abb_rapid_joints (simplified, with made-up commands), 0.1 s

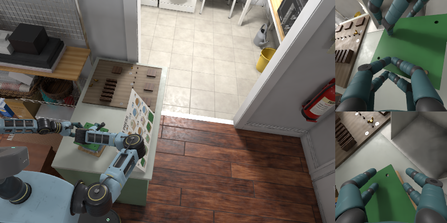R joints 76 25 -104 101 -143 84 42, 518 -94 937, 54 -22 -81, -64 -74 -22, 60, tips 19 -38 131, 19 38 131, -19 34 131, -19 -37 131. L joints 83 39 -118 96 -101 12 -121, 522 39 924, 35 -63 -69, -92 -10 -37, 0, tips 18 6 130, 19 -6 131, -19 -10 133, -19 0 128. Torso joints 797. Base. Camera -93 -418 2142, 56 -4 -83, 8 -99 9
T_ROB_R: MoveAbsJ [75.6,24.5,-104.3,100.8,-142.6,83.7,42.4], v10, fine, tool0;
T_ROB_R: g_MoveTo 60.1;
T_ROB_R: Set_thumb [18.5,-38.1,131.2];
T_ROB_R: Set_index [18.6,38.2,131.2];
T_ROB_R: Set_middle [-18.6,34.2,131.1];
T_ROB_R: Set_ring [-18.6,-36.8,131.3];
T_ROB_L: MoveAbsJ [82.6,39.0,-118.1,95.8,-100.5,11.9,-121.0], v10, fine, tool0;
T_ROB_L: g_MoveTo 0.0;
T_ROB_L: Set_thumb [18.4,5.9,130.2];
T_ROB_L: Set_index [18.6,-6.1,130.9];
T_ROB_L: Set_middle [-18.6,-9.9,132.5];
T_ROB_L: Set_ring [-18.6,0.5,127.8];
Set_torso [796.9];
Set_base [0.0,0.0,0.0];

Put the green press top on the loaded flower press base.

T_ROB_R: MoveAbsJ [74.1,23.6,-105.2,98.8,-143.8,82.4,43.0], v80, fine, tool0;
T_ROB_R: g_MoveTo 60.4;
T_ROB_R: Set_thumb [18.5,-38.2,131.3];
T_ROB_R: Set_index [18.6,38.4,131.2];
T_ROB_R: Set_middle [-18.6,28.7,130.1];
T_ROB_R: Set_ring [-18.6,-37.9,131.3];
T_ROB_L: MoveAbsJ [80.0,38.1,-117.5,93.7,-101.1,10.8,-121.8], v150, fine, tool0;
T_ROB_L: g_MoveTo 0.3;
T_ROB_L: Set_thumb [18.4,3.9,129.2];
T_ROB_L: Set_index [18.6,-1.1,128.9];
T_ROB_L: Set_middle [-18.6,-0.9,128.5];
T_ROB_L: Set_ring [-18.6,1.4,128.8];
Set_base [0.1,0.2,0.0];
